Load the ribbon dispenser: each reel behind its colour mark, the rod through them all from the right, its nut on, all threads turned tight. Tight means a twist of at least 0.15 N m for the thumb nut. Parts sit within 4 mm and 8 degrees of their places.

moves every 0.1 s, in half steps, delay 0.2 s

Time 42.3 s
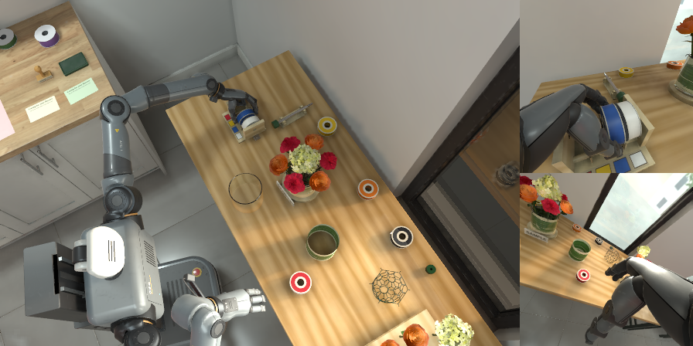C568 R475817278500600500597500524096t517487622i529606623m506607625r482607621e445805190 L471876461527583451413500451071t516498624i527411625m506410625r486457556e372802424

Lt500502500i500497500m500497500
Lt500503500i500497500m500497500
Lt500501500
Lt500499500
hold
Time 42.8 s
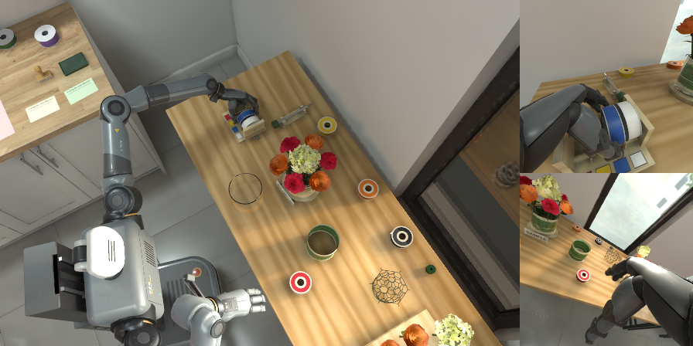C568 R475817278500600500597500524096t517487622i529606623m506607625r482607621e445805190 L471876461527583451413500451078t516501624i528407625m506406625r486457556e372802424

hold
hold
hold
hold
hold
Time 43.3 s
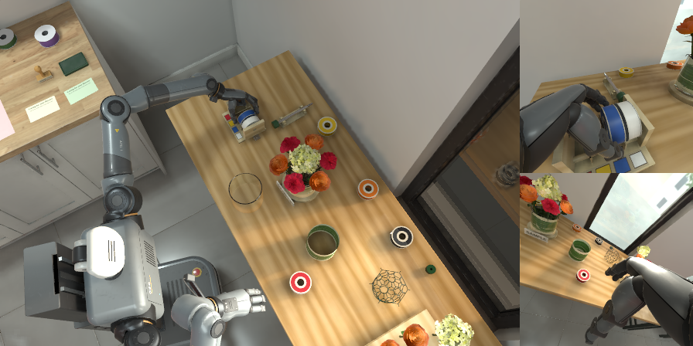C568 R475817278500600500597500524096t517487622i529606623m506607625r482607621e445805190 L471876461527583451413500451078t516500624i528406625m506405625r486457556e372802424

hold
L500476497t500505500i501494500m500494500r500501503
L502450496t500510499i501490500m500489500r500502506
L502432490500498500500t500510499r500503507
L503426479i500495499r500502506
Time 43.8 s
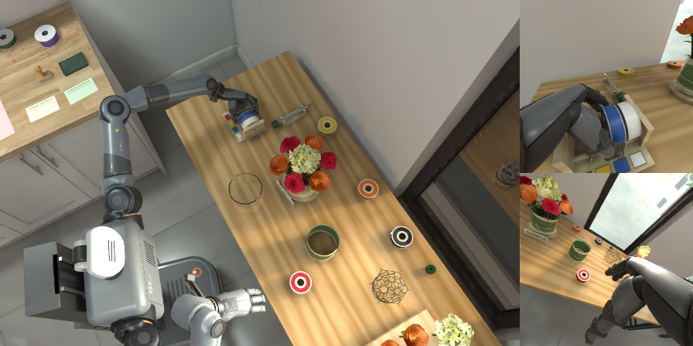C568 R475817278500600500597500524096t517487622i529606623m506607625r482607621e445805190 L471875461527583451413500451080t516501624i528404625m506404625r486457557e371802424

L506418465497496500500r500501505
L510416454496494501500r500500503
L515414441497492503500t501501500
L515414433496492504500
L515416430494492502500
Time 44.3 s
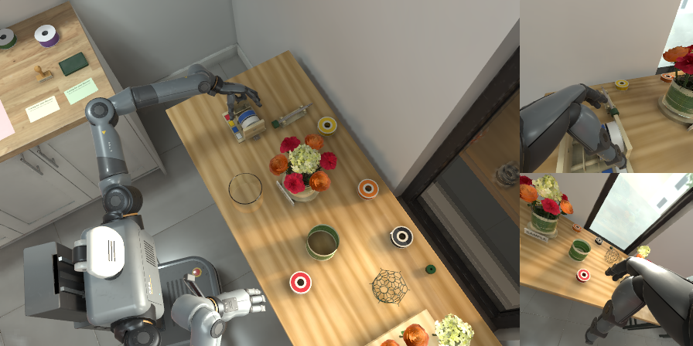C568 R475817278500600500597500524096t517487622i529606623m506607625r482607621e445805190 L473855455529582451415499448096t516511622i529395624m506394625r487460566e361802422

L517416432494490502500e486506496
L517414432494490502500
L517414432494492502500
L516424427496492501500
L517432423497494500500
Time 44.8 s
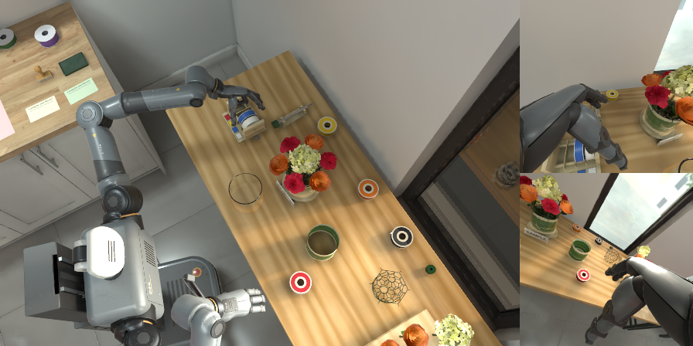C568 R475817278500600500597500524096t517487622i529606623m506607625r482607621e445805190 L477831436531581451420494441096t517512622i529395624m506394625r487460566e356803420

L518442415
L520456408500498500500
L520470399501500499500
L522480392502502496500
L522486392502502496500
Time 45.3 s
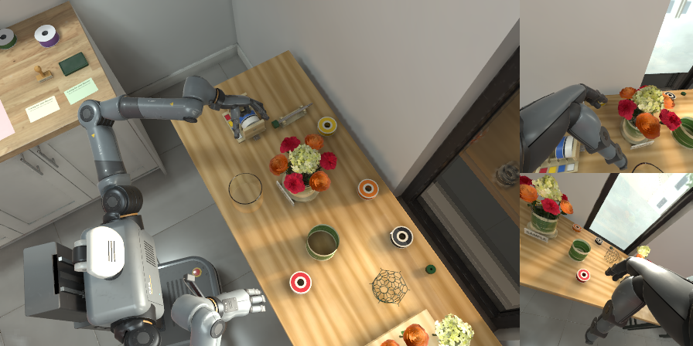C568 R475817278500600500597500524096t517487622i529606623m506607625r482607621e445805190 L482814415533581451423493437096t517512622i529395624m506394625r487460566e359800421

L522486389504502496500
L522486392504504496500
L522486389503504495500
L521488391502502496500e557472498
L522486389503502497500
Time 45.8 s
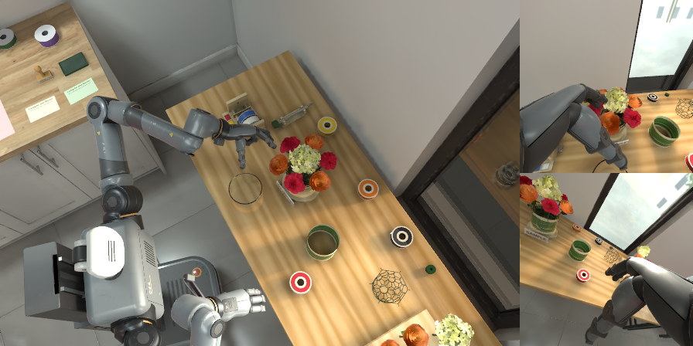C568 R475817277500600500597500524096t517487622i529606623m506607625r482607621e445805190 L488810386535581453422498438096t517512622i529395624m506394625r487460566e368796422

L522484389504504496500
L522490392504504496500
L520494396503502495500
L521504401502502496500
L522524413499502496500e567478473
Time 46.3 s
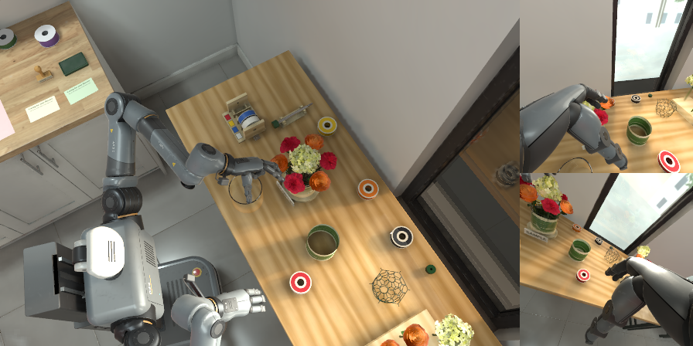C568 R475817277500600500597500524096t517487622i529606623m506607625r482607621e445805190 L494806356536582456420503440096t517512622i529395624m506394625r487460566e386788420

L521546425497500497500
L521568439496498496500
L521588452495498497500
L521598457492498497500
L521602460492498497500e559532485
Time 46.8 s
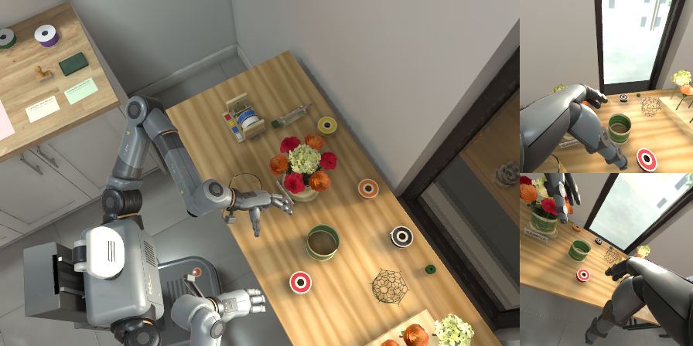C568 R475817277500600500597500524096t517487622i529606623m506607625r482607621e445805190 L500815334539580456420506440096t517512622i529395624m506394625r487460566e405784413

L521602460493496498500e562534480
L521600457493496498500e566544478
L521602457492498497500e567554476
L522602459492498497500e562560474
L521604460493498498500e560580474
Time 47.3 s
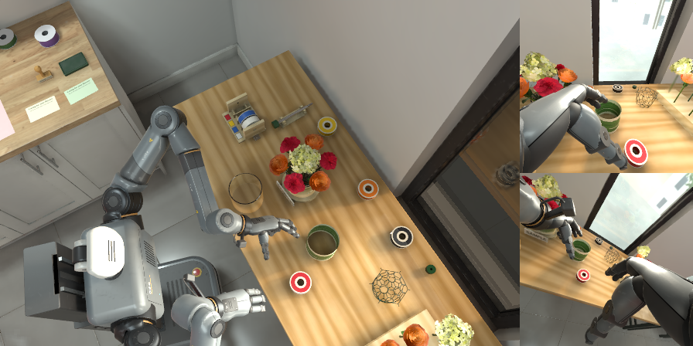C568 R475817277500600500597500524096t517487622i529606623m506607625r482607621e445805190 L505842322542577452422503437096t517512622i529395624m506394625r487460566e422794408

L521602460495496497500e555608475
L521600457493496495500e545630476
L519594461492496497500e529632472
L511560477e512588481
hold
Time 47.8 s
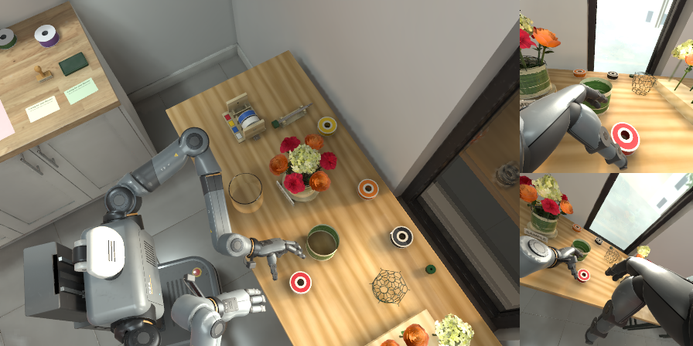C568 R475817277500600500597500524096t517487622i529606623m506607625r482607621e444804190 L511869311546572448424502435096t517512622i529395624m506394625r487460566e437818401

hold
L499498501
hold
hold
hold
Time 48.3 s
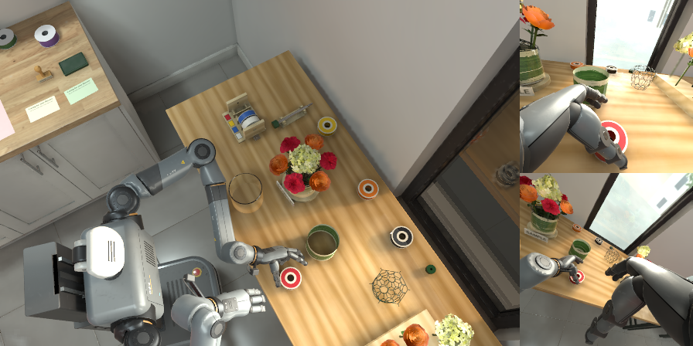C568 R475817277500600500597500524096t517487622i529606623m506607625r482607621e444805190 L513877308547571447425501434096t517512622i529395624m506394625r487460566e439829399

L506518498t500496501i499505501m500504500e500526494
L510538494e498552491
L515542487m500504500e498560486
L518534484t500495501i500502500m500501500e501556477
L517528483t499499500i500501500m500502500e500546482
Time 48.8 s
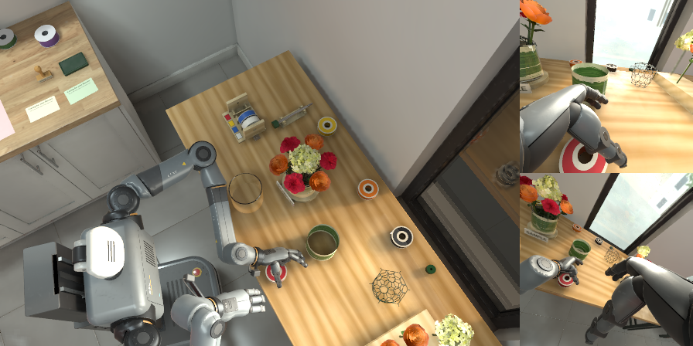C568 R475817277500600500597500524096t517487622i529606623m506607625r482607621e445805190 L514881307546571447425500434094t517509623i529399625m506397625r487460566e439835398

L511522485r500500501e501532483
L506522489i500499500r500500503
hold
L502520493497500500500
hold
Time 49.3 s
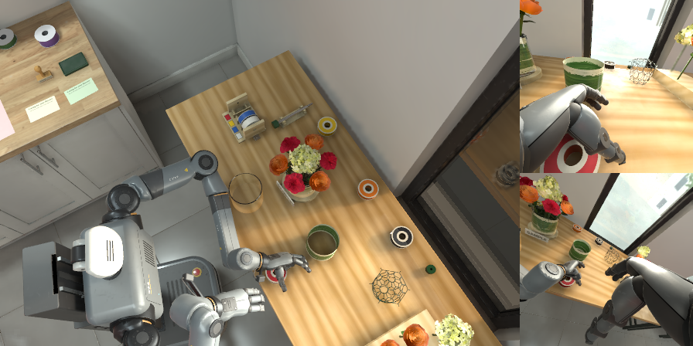C568 R474817278500600500597500524096t517487622i529606623m506607625r482607621e445805190 L517885304547571448425501434089t517506623i528401625m506400625r487460563e439843394

hold
Lr500500505
Lr500500506
hold
Lr500499507
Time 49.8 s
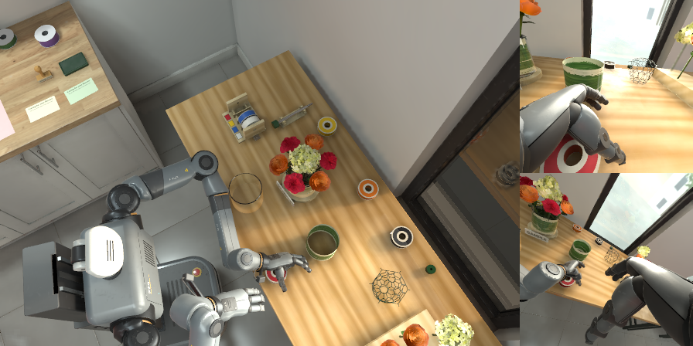C568 R474817278500600500597500524096t517487622i529606623m506607625r482607621e445805190 L517885304546572448424502434090t516507623i528400625m506400625r487460563e439843393

Lr500499507
Lr500499507
Lr500500507
hold
Lr500501506
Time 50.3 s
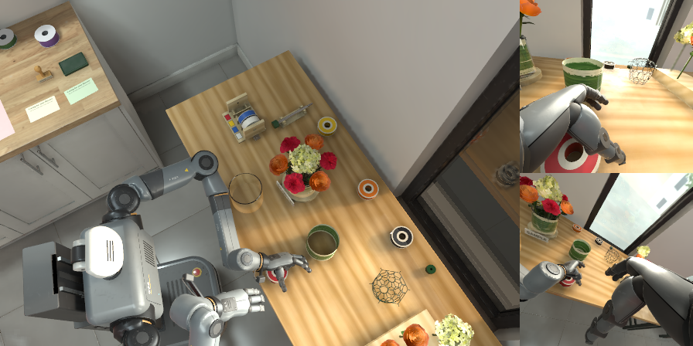C568 R474817278500600500597500524096t517487622i529606623m506607625r482607621e444805190 L517885304546572449424502435090t516507623i528400625m506400625r487459566e439843393

L499518499
L490506506
L484494515
L483484523r500500503
L483478523r500501502
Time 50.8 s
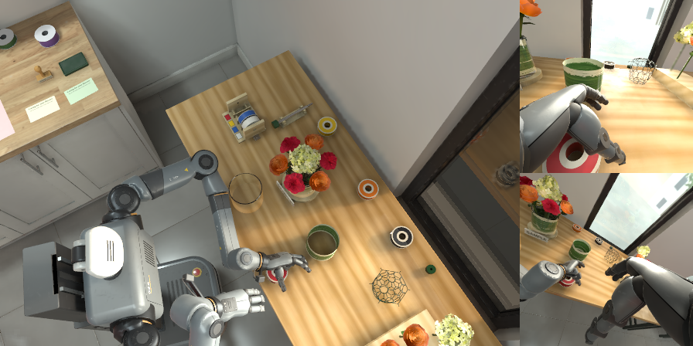C568 R474817277500600500597500524096t517487622i529606623m506607625r482607621e444805190 L516885304546572448424501435090t516507623i528400625m506400625r487460569e439843394

L489484515r500500496
R499500501
Lr500499495
hold
R500500500 L499500499
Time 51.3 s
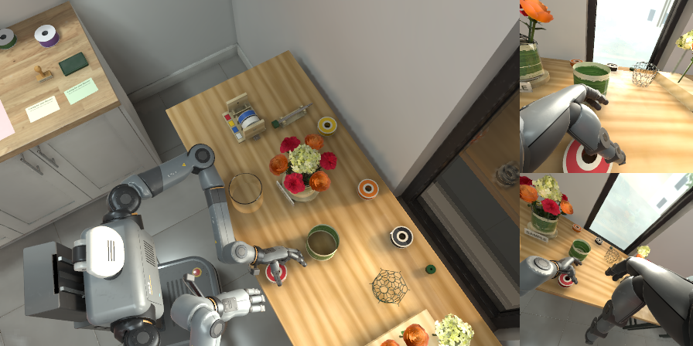C568 R474817278500600500597500524096t517487622i529606623m506607625r482607621e445805190 L513881308547571447424501434090t516507623i528400625m506400625r487460569e436842399

hold
L496498501500502500500e500492503
L488496511501506499500e492480518
L476490524502510496500e479464537
L458486534500514497500e469450546
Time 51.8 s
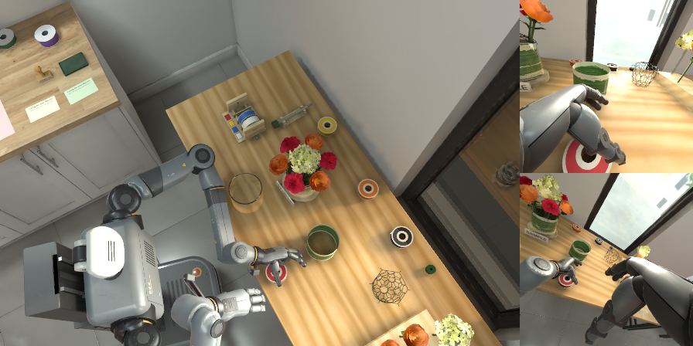C568 R475817278500600500597500524096t517487622i529606623m506607625r482607621e445805190 L513881308546571447424501435090t516507623i528400625m506400625r487460567e436841399

L447482539500516500500e457442554
L441482539501516501500e448440556
R499500499 L444486534500514503500e453446544
L458490522498510504500e463462530
L477492510e479480516
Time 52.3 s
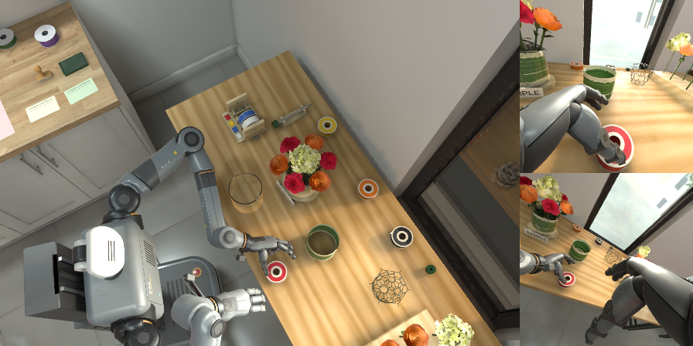C568 R475817278500600500597500524096t517487622i529606623m506607625r482607621e445805190 L502877317541571442417503444090t516507623i528400625m506400625r487460567e427829412

L491498502e494492505
Re499498499 L500500500500502500500
hold
L500500500500500500500
L499510496
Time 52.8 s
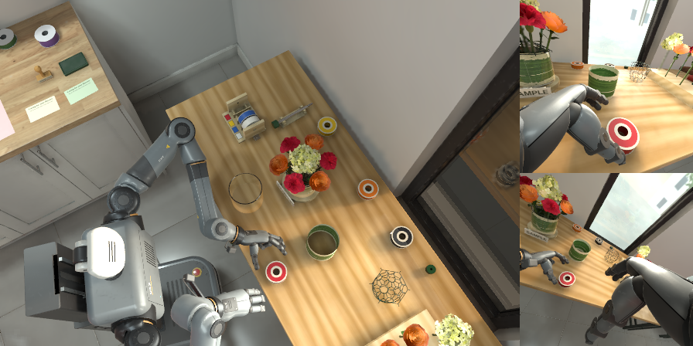C568 R475817277500600500597500524096t517487622i529606623m506607625r482607621e445805190 L496876320537571440414501448090t516507623i528400625m506400625r487460567e421823416

L507526483e513540488
Re500500500 L514540471e522562480
L516542467e526558475
L516538470e521552476
L516526475e513550478
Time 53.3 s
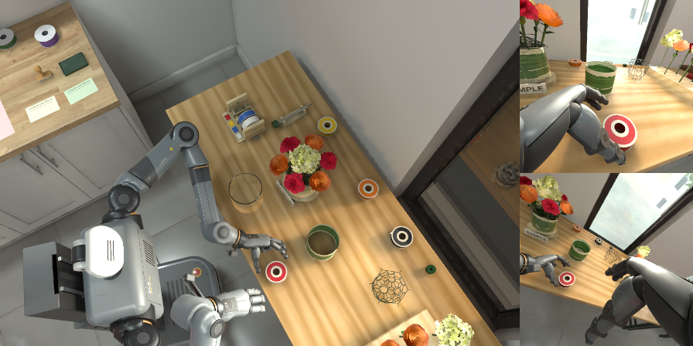C568 R475817278500600500597500524096t517487622i529606623m506607625r482607621e444804189 L497881316537571440414501449090t516507623i528400625m506400625r487460567e424829413

L509520484e508534485
L505510493
hold
hold
hold
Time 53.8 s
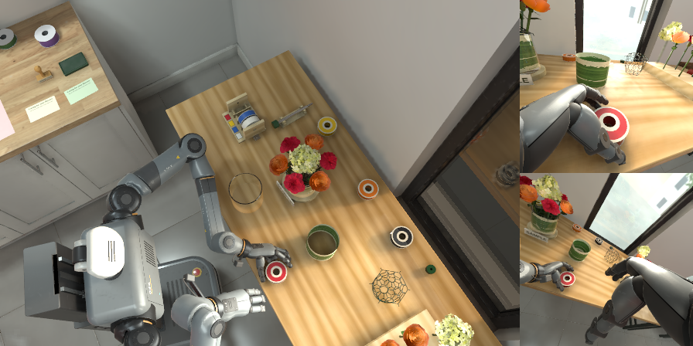C568 R475817277500600500597500524096t517487622i529606623m506607625r482607621e445805190 L500887311537571440414501449090t516507623i528400625m506400625r487460567e428839409

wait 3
Lt500495500i500505500m500504500
Lt500489500i499510500m500510500
Lt500488500i499512500m500512500
Lt500488500i499511500m500512500
Lt501500500i500499500m500512500
Lt501493500i500503500m500501500r500500499
Lt501484500i500506500m500503500r500500497
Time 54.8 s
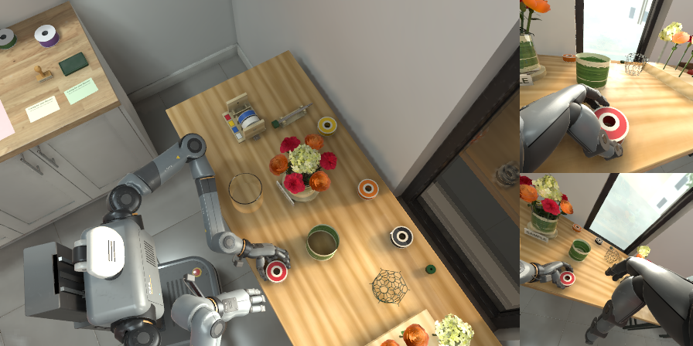C568 R475817278500600500597500524096t517487622i529606623m506607625r482607621e445805190 L500887311537571440414501448071t516497623i528410625m506409624r487460567e428839409

Lt501476499i499510500m500505499
Lm500507500r500500497
Lt502477498i499512500m500510499r500500497
Lt502478499r500500497
Lr500500497
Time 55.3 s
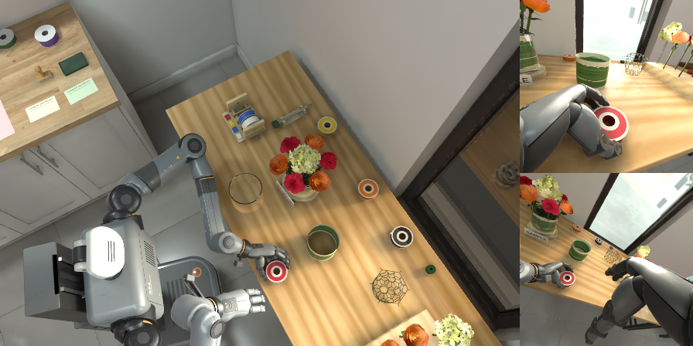C568 R475817277500600500597500524096t517487622i529606623m506607625r482607621e445805190 L500887311537571440414501448069t516495623i528409624m506409624r487460563e428839409

hold
L499494501r500500497
L500474506501500501500
L502450511503500503500
L501432523507500507500r500499498e496440514
L501422534511498509500e492420518
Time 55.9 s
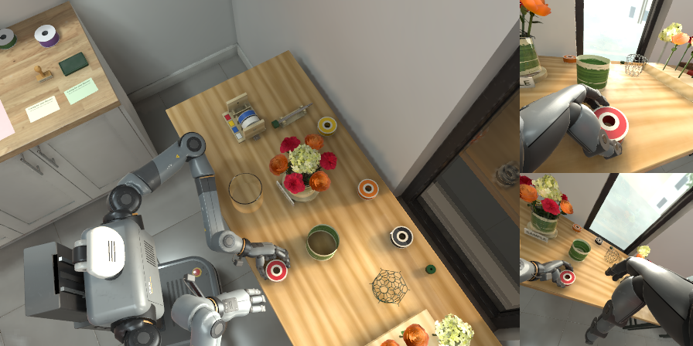C568 R475817277500600500597500524096t517487622i529606623m506607625r482607621e445805190 L500884312537571440414501448069t516495623i528410624m506409624r487460558e427838409

L504412547515498511500
L504412555516500515500r500498499
L503406561520500517500
L503406561520498517500
L503406561520498517500e469422504
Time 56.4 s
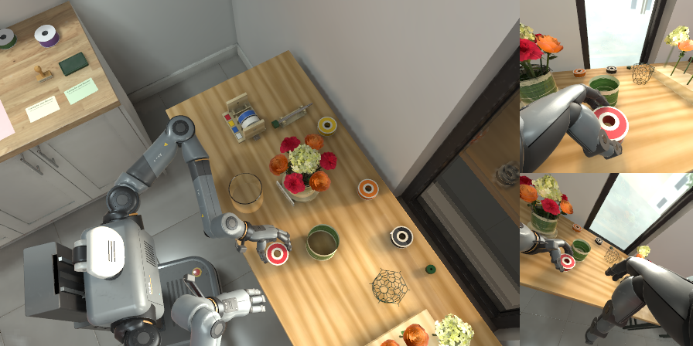C568 R475817277500600500597500524096t517487622i529606623m506607625r482607621e444805190 L501862324529581450415498448069t516495623i528410624m506409624r486458556e423818414

L503406561520498517500e470428500
L505406563520498517500e475440496
L503408561519498518500e482450492
L505406563520498520500e489456488
L503410561520500517500e494462487
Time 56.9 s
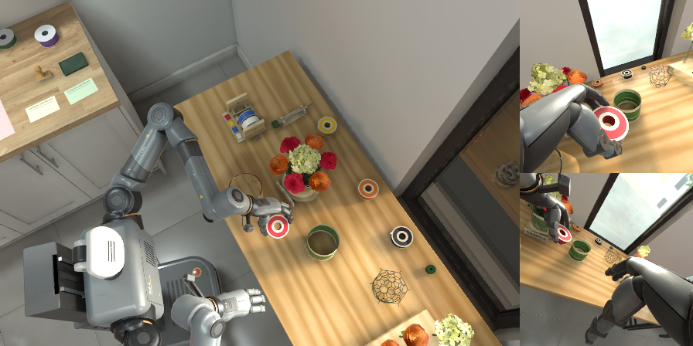C568 R475817277500600500597500524096t517487622i529606623m506607625r482607621e444804190 L502837341517593466416495446069t516495623i528410624m506409624r486457556e415799415

L500420567519500515500e492468488
L496434573520500514500
L487454581521502511500
L481472590519502510500
L473492596518504508500
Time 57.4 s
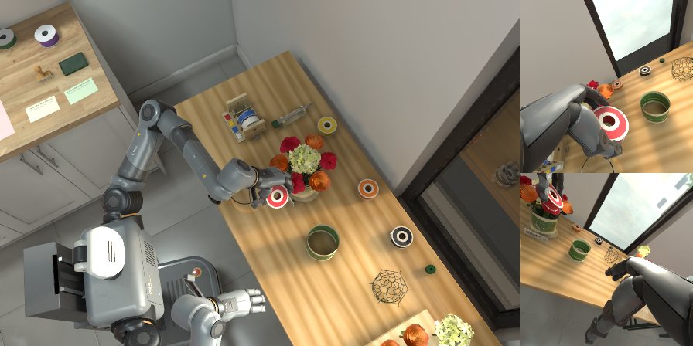C568 R475817277500600500597500524096t517487622i529606623m506607625r482607621e445805190 L501816360503599483417493445069t516495623i528410624m506409624r486457556e412790413

L467504599519506507500
L464510601521506505500
L464512601518506505500e438508520
L466512603518506505500
L466512600518506505500
